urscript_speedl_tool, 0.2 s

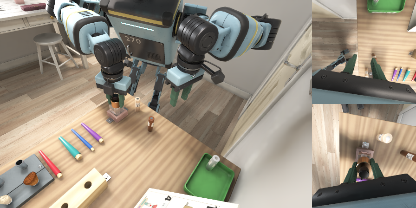R -113 442 430, 0 100 0, 96 0 -28, 37. L 110 345 370, 0 100 1, -78 0 -63, 42. Base. Camera 520, 7 71 70, 100 -10 0

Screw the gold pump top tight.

speedl(in_tool([0.000, 0.000, 0.000, -0.01, 0.00, 1.87]), a=5) # right
rq_move(190) # right
speedl(in_tool([0.000, 0.000, 0.000, 0.00, 0.00, 0.00]), a=5) # left
rq_move(158) # left
set_base([0.000, 0.000, 0.00])
